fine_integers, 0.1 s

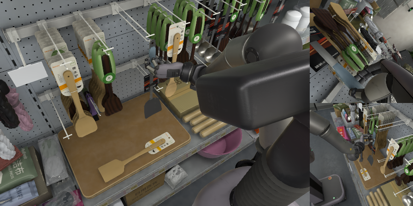R 550 -110 525, 100 0 0, 0 100 0, 15, tips 13 22 105, 20 50 106, 5 51 105, -8 36 47. Camera 36 216 1014, 54 -36 -76, -53 -85 2
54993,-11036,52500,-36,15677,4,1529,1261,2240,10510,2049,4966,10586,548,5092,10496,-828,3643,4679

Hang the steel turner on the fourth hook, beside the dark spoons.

56123,-10851,52638,-40,15676,1,42,1357,3569,10121,1907,4356,10459,470,4614,10350,-827,3652,4682
